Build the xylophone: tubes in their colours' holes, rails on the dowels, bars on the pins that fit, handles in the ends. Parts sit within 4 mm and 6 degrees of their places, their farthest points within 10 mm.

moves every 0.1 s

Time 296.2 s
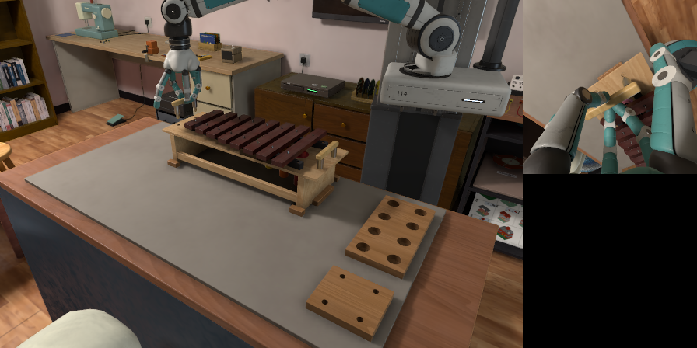C530 R442591532500600500582500443010t500486646i590471645m506510646r493510645l411471645e542509532

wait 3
Rm494476484
hold
hold
R502502500
R502505500500499500500
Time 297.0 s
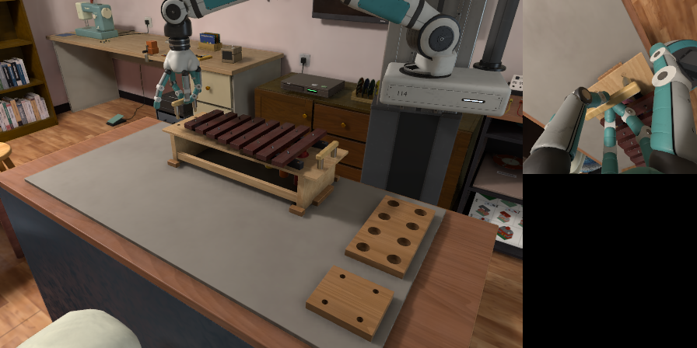C530 R442592532500600500582500443010t500486646i590471645m506510646r493510645l411471645e542509532

R501507500
R501506501t500528479m495476484r506478485
R501503501
hold
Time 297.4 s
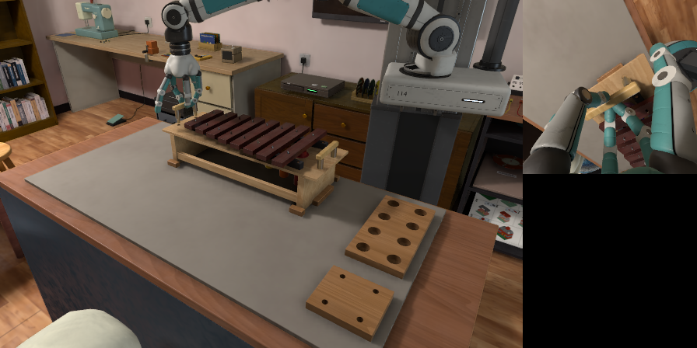C530 R442595532500600500583500444010t500486646i590471645m507510646r493510645l411471645e541510532

R501499500500499500500
hold
hold
Rm496476485r505478486
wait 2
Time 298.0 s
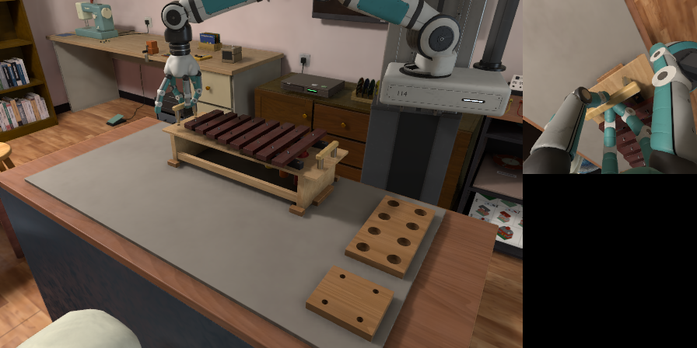C530 R442595532500600500583500445010t500486646i590471645m507510646r493510645l411471645e541510532

R502502500
R502505500
R502506500
R502505500
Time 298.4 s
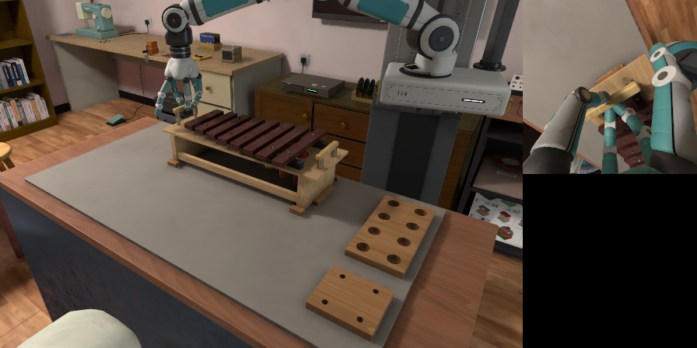C530 R442597532500600500583500445010t500486646i590471645m507510646r493510645l411471645e541511532

R502504500
hold
Rr504478486
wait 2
R501505499
R502507499m497476486r503479487
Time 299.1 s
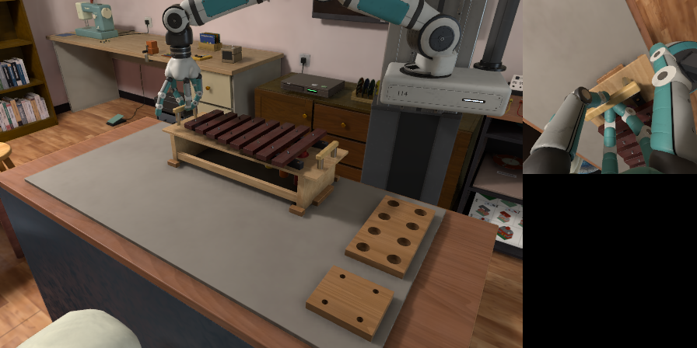C530 R442597532500600500583500445010t500485646i590471645m507510646r493510645l411471645e541511532

R502508498
R502509498
R502509498
R502509498
Rt500529478m497477486r501480488
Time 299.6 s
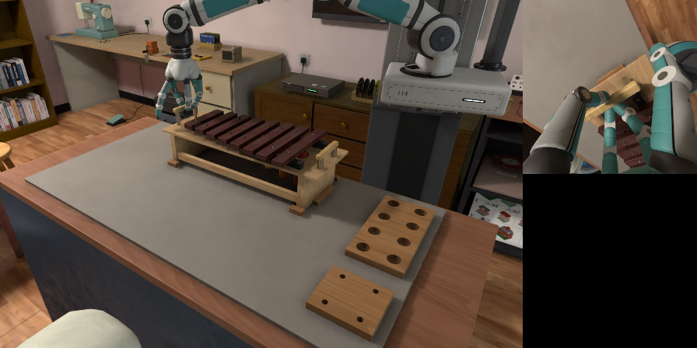C530 R442597532500600500583501444010t500485646i590471645m507509646r494509644l411471645e541511532

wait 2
R502510497t500530478m497477487r501480490
R502511497
R502513497500500499500t500529480m485481483r512483486
R502514496
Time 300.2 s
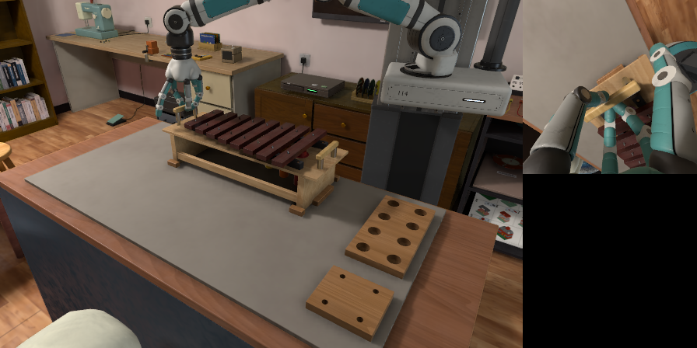C530 R442598532499600501583501444009t500485646i590471645m507509645r494509644l411471645e541511532

hold
hold
hold
Rt500516487m487486487r511488489
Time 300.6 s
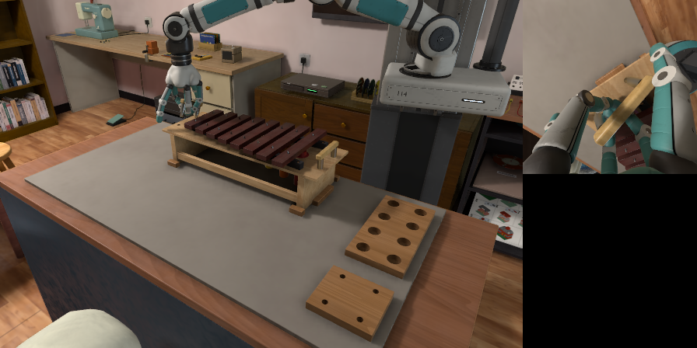C530 R442602530501600500583500444000t500495641i590471645m506504643r495505641l411471645e540512532

hold
Rt500493506i523493484m500504504r498506505l476492484
Rt500495505r499504505
Rt500496505
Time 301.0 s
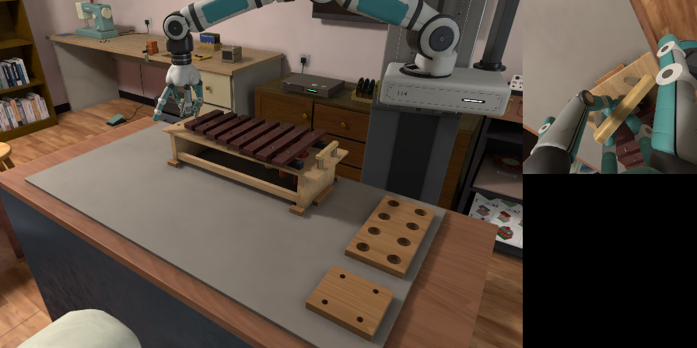C530 R442601531500600500583500444003t500491645i605466636m507507646r493507645l395466636e540512532

Rt500502499i507497494m496498498r502500499l493498494
R501500501t500500501i503499497m499500500r501501501l498499498
Rm499500500r502499501l499500499
R501499501r501500501
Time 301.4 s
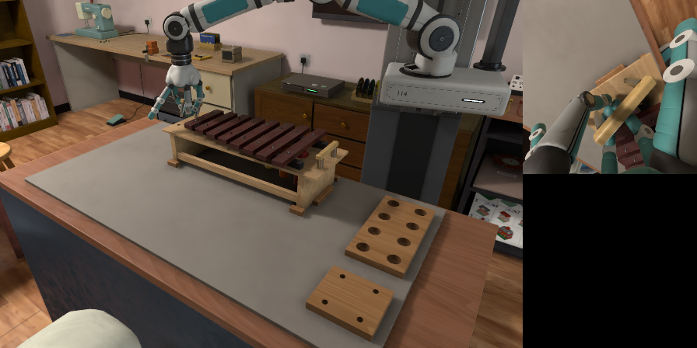C530 R442602531500600500583500444005t500491646i612464630m507508647r493509647l388463630e540512532

hold
hold
R500499500
hold
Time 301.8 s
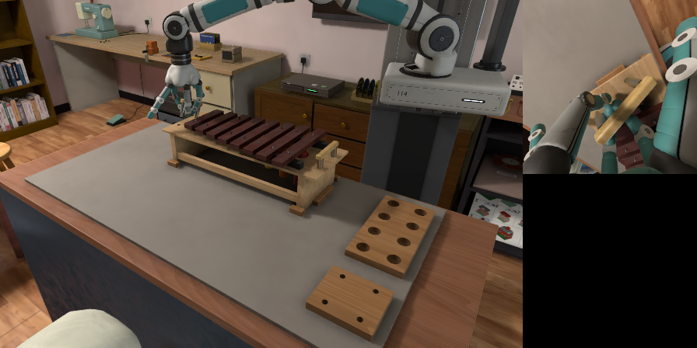C530 R442602531500600500583500444005t500490647i613464629m507508647r493508647l387464629e540512532

R499499500
R499499500
R499499500
R499499500r501499499
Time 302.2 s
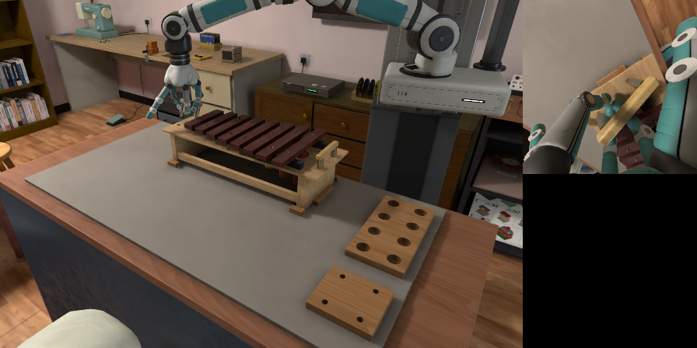C530 R441602531501600500583500444005t500490647i613463629m507508647r493509647l387464629e540514532

Rr501498499
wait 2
Rt500497499m500502499r499501499
Rt500493500m503505500r497504499
Rt500490500m504508500r494508499
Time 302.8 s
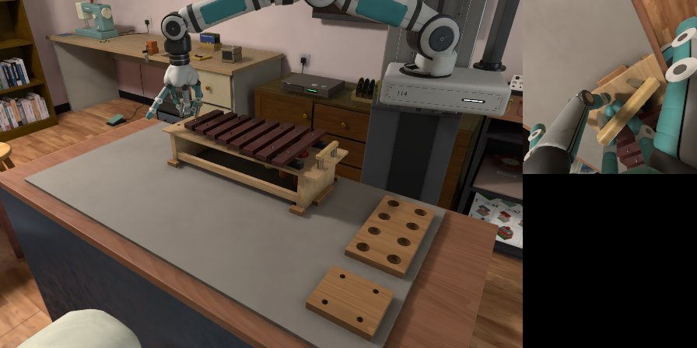C530 R441602531500600500583500445009t500488646i613463629m508509647r493510646l387464629e539514532

Rt500489500m506509500r491511499
Rr491511499
Rr496505501
Rr500501501
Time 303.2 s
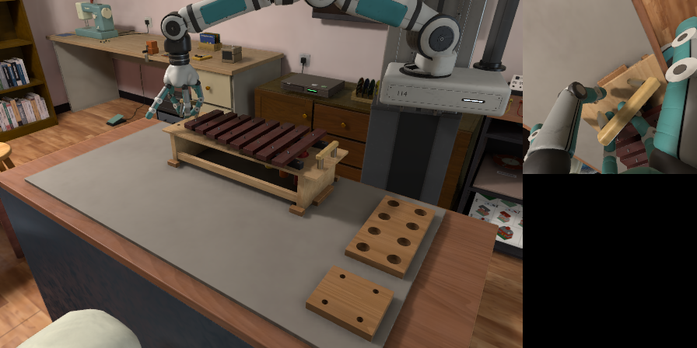C530 R441602531500600500583500444031t500477646i613463629m513517647r485521645l387464629e539514532

Rr502498501
R502498502498499502500m500501500
R505495504495499504500
R507493506493498506500
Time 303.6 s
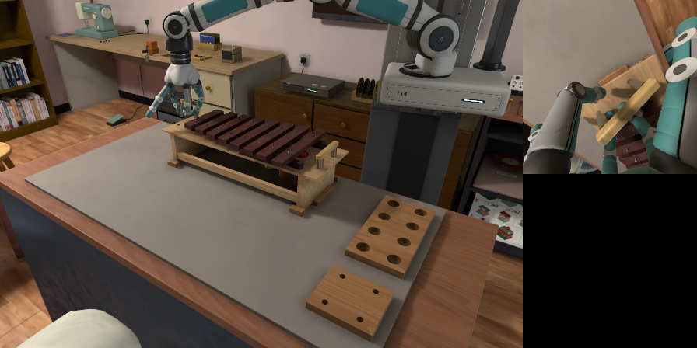C530 R441601531498600497584500445031t500477646i613464629m513519647r486519646l387464629e541511533

R508492506492498508500
R508492506491498509500
R508492506491497508500
R507493507491497508500
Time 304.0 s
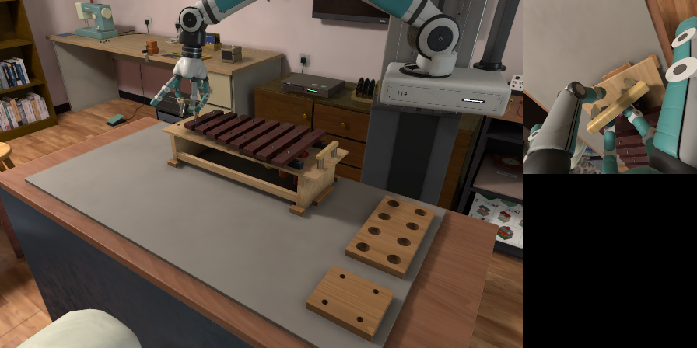C530 R444598534486598484585504448031t500477646i613464629m513519647r486519646l387464629e547499538

R507493506491497508500
R507493505491498507500
R505494503494499505500
hold
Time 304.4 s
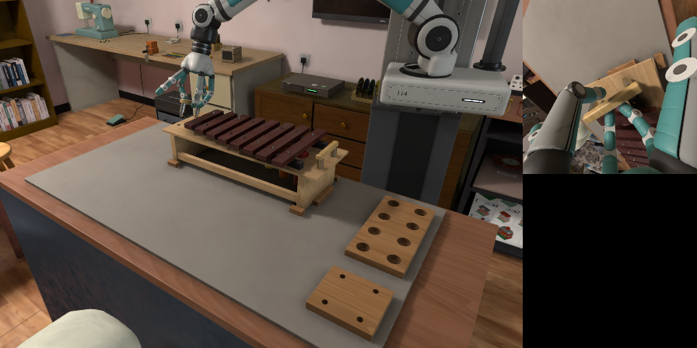C530 R446595535477593472586507450031t500477646i613464629m513519647r486519646l387464629e552493542

R501498500499500501500
hold
hold
hold
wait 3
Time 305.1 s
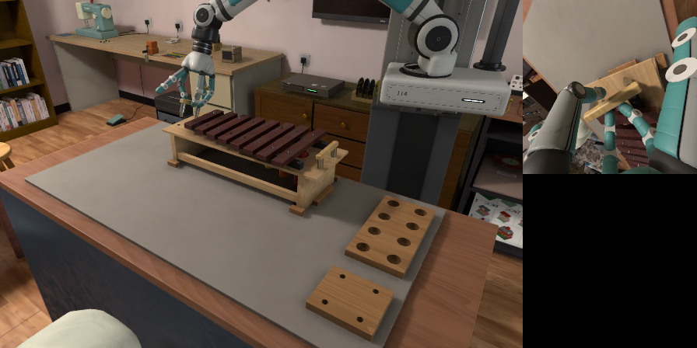C530 R446595535476593471586507450031t500477646i613464629m513519647r486519646l387464629e552493542

R503498500t500503500m498497500r501498500
R504497501t500505500m497496500r502496500
Rm497496500
R501498501t500505500m497496500r503496500
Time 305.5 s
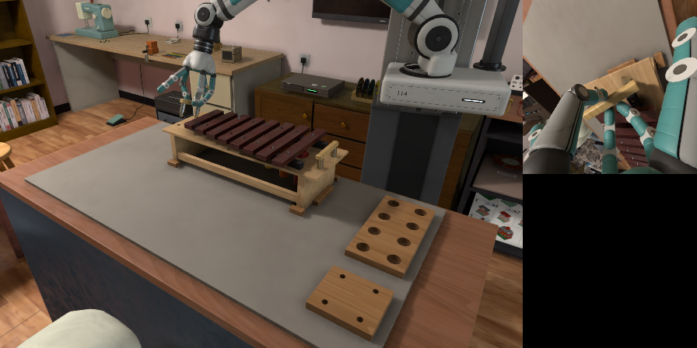C530 R446595536476593471586507450022t500481646i613464629m511515647r488516646l387464629e552492542

Rt500505500m497496500r503496500
Rt500505500m497495500
Rt500499500m497495500r503496500
Rt500499500m499499500r503496500
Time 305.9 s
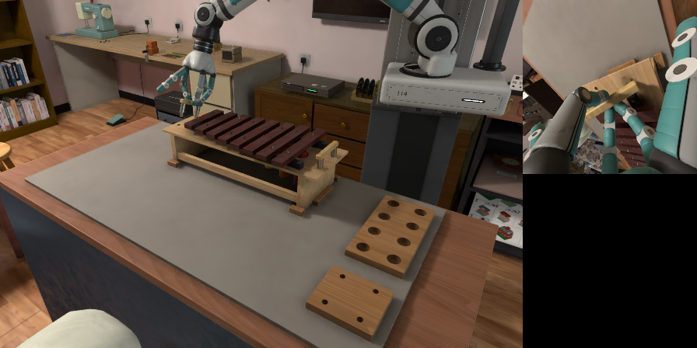C530 R446595536476593471586507450016t500483647i613464629m509512648r491513647l387464629e552492542

Rt500507497i499500501m497495497r503496498
Rt500519490i496501504m492488491r507490492l505501504
R500499499502500499500t500528481i494502505m487480484r512483485l506502505
R499499498504501497500t500529478i494502505m486478482r513480483l506502505
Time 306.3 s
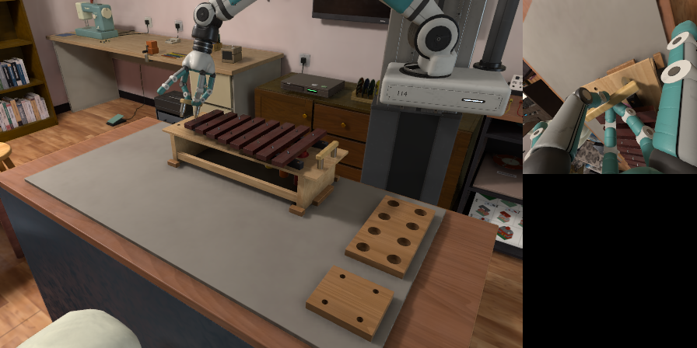C530 R446595536477594473586507450011t500486646i609465633m507511646r494512645l391465633e552492542

R498499496505502495500t500528479i494502505r511480484l506502505
R496499495506502494500t500527480i494502505r510480485l506502505
R495499494508503493500i494502505l506502505
R495497493509503492500i494502504m488477482l506502504
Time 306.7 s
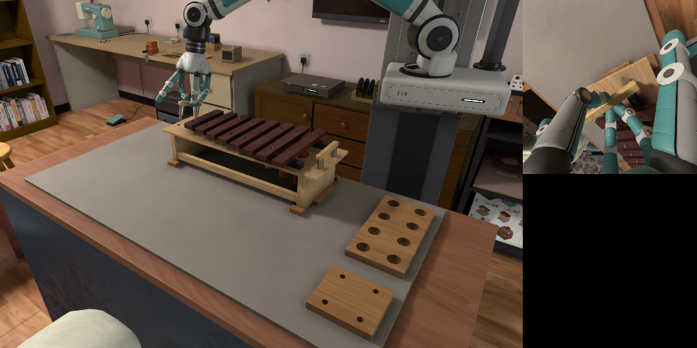C530 R444595534486598484585503447010t500487646i602467638m507511646r494512645l398467638e549496539

R495496493509503492500i494502504r509479485l506502504
R494494493509503492500i495502503l507502504
R495492494509503493500i494502504l507502504
R495490495507503494500
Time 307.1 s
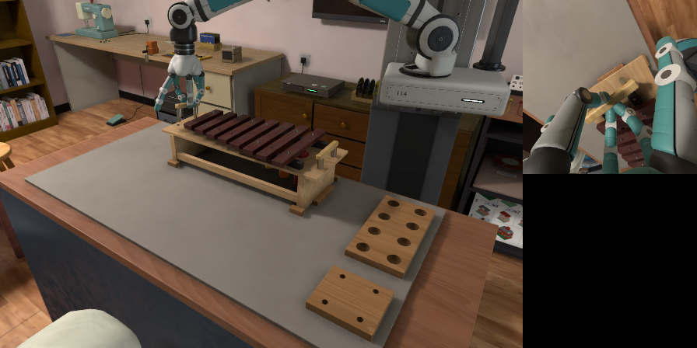C530 R442595533498600497583500444010t500486646i596469642m507511646r494512645l405469642e544505534

R497489496505502496500i496501502r508479485l505502503
R500494498
Rm490477483r508479485l503501501
Ri498501501
hold
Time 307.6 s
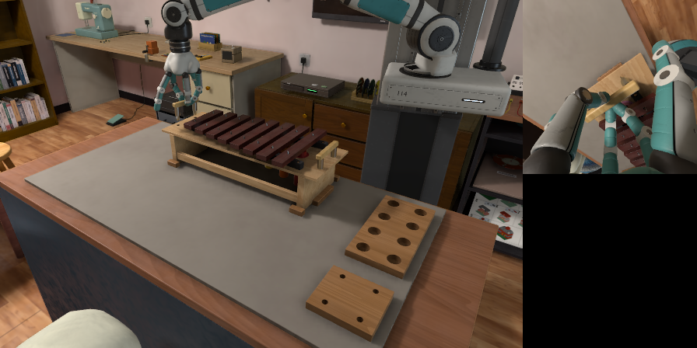C530 R442593532500600500582500443010t500486646i592470644m506511646r494511645l410471645e542509532

hold
hold
Ri498500500m491476483r507478485l501500501
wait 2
R501500500502500499500
R500502499504500498500
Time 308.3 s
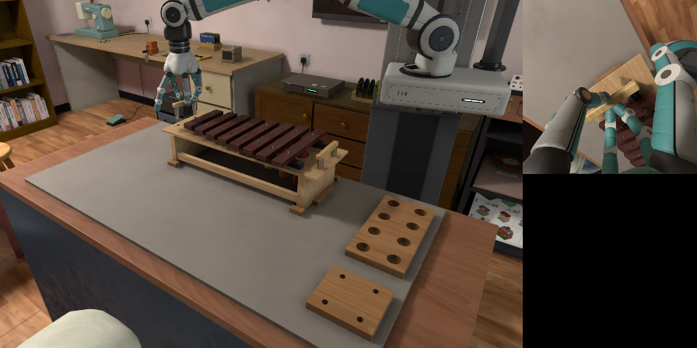C530 R442593532501600502582500443010t500486646i589471644m506511646r493511645l411471645e541510532

R500504498504500497500
R500504499504500497500i500500501m492476483r506478485
R500502500
hold
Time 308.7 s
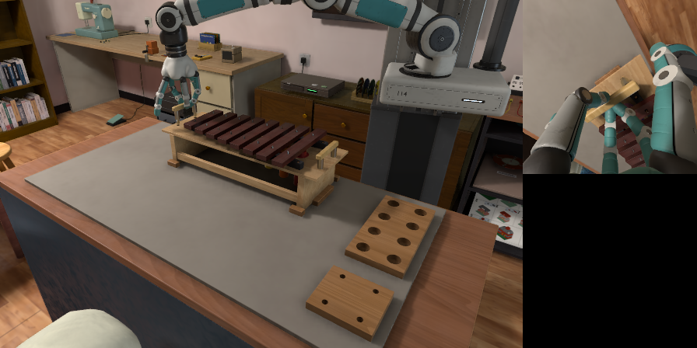C530 R441595531505600507582500443010t500486646i590471645m506511646r493511645l411471646e539516530

hold
Rm493476484r505478486
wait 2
R501500501
R501502501
R501503500m494475484r504478486
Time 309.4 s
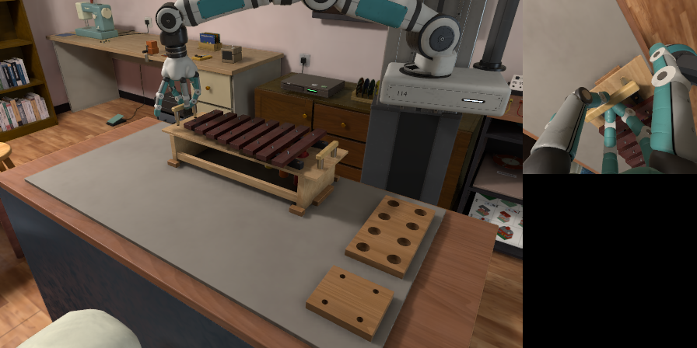C530 R441596531504600507582500443010t500486646i590471645m506511646r493511645l411471646e539516530

R502503500
R502502500
R501501500
R501501500i500500499m495476485r504478487
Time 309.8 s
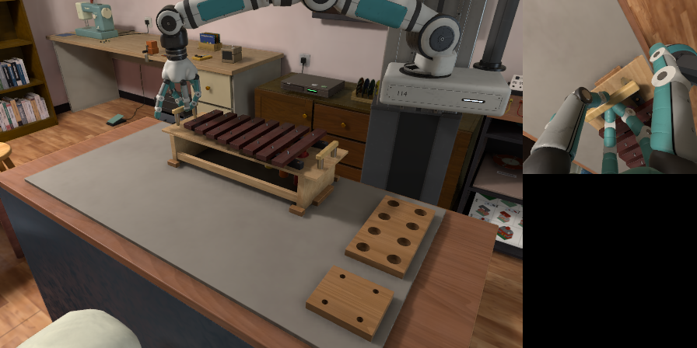C530 R441597531504600507582500443010t500486646i590471645m506510646r493511645l411471646e539517530

hold
hold
hold
hold
R501501501i500500501m496475485r503478487
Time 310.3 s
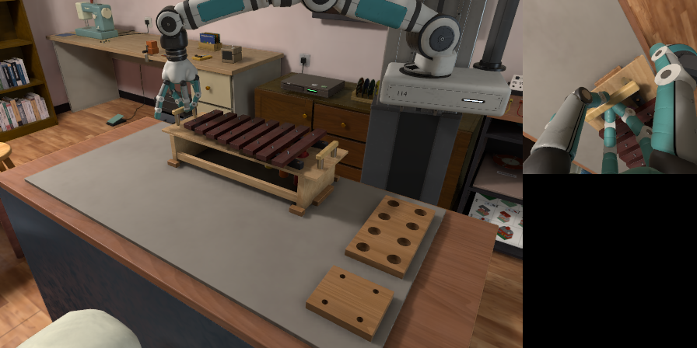C530 R441598531504600507582500443010t500486646i589471645m506510646r493511645l411471646e539517530

R501503501
R502505501
R502505500
R501504500
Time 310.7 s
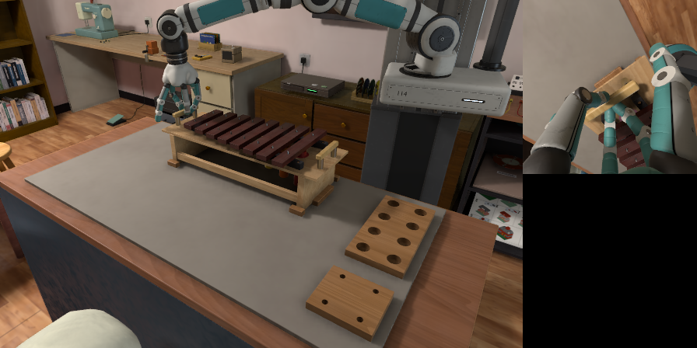C530 R441600531504600507582500443010t500486646i589471645m506510646r493510645l411471646e538517530

R501504500
R501504501t500528479i501500499m497475485r502478487
hold
hold
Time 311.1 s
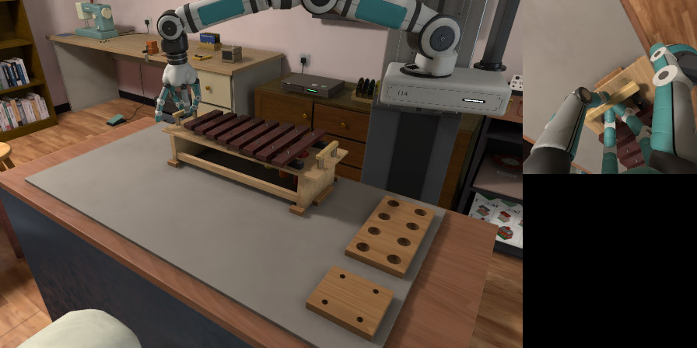C530 R441600531504600507582500443010t500486646i590471645m506510646r493510645l411471646e538518530

Ri499500500m498475485
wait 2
R502502500r501478488
R502500500
R502498500
